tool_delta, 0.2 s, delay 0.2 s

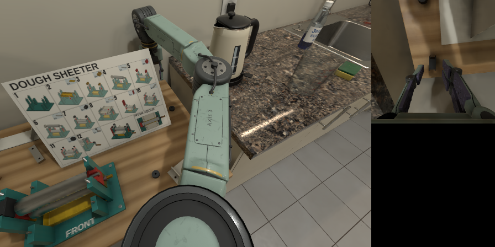R -143 462 639, 0 100 0, -93 0 -36, 43. Base. Head 2 52. Camera 1339, 0 79 62, 100 0 0

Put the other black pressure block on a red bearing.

R498499520500500501500 B500500500
